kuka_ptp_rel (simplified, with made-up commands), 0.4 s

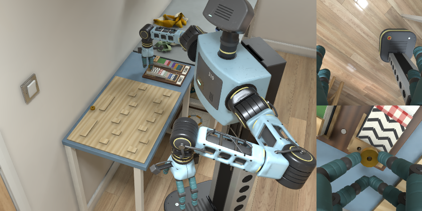R joints -46 40 56 81 59 -83 -126, 127 -669 62, 0 0 -100, 19 98 0, 18, tips 18 -17 130, 19 18 131, -19 5 127, -19 -6 127. L joints 151 79 -131 113 107 -105 122, 384 369 397, 0 0 -100, 0 -100 0, 112, tips 19 66 131, 19 -66 131, -19 -66 131, -19 66 131. Torso joints 790. Base. Camera 676 936 1288, -27 -69 -67, -94 35 2

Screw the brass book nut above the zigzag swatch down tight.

R: PTP_REL {A1 6.44, A2 -2.05, A3 3.18, A4 -3.21, A5 -6.02, A6 -3.64, A7 37.28}
R: GRIP(3.6)
